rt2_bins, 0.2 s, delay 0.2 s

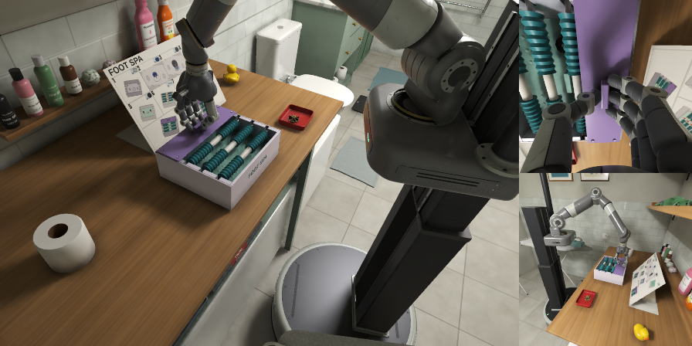R 627 -108 137, 4 -1 -100, 94 -35 4, 8, tips 0 -18 175, 30 12 178, 0 14 178, -30 12 178. Base. Camera 317 683 731, 10 -71 -69, -98 -19 6

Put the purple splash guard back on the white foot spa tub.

0 128 128 128 128 128 128 235 128 113 133 128 137 131 128 139 132 128 136 130 128 128 128
